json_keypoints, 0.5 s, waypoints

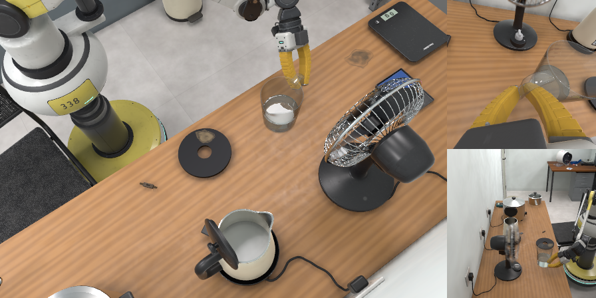R 552 585 88, 64 -22 -74, 4 -95 31, 9. Camera 988 101 1036, -38 17 -91, 56 83 -8
{"arm": {"points": [475.5, 611.5, 176.2, 551.9, 599.0, 83.3, 552.9, 571.4, 92.4]}}

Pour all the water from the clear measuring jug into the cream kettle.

{"arm": {"points": [509.2, 565.0, 263.9, 588.1, 551.6, 173.8, 589.9, 531.6, 180.9]}}
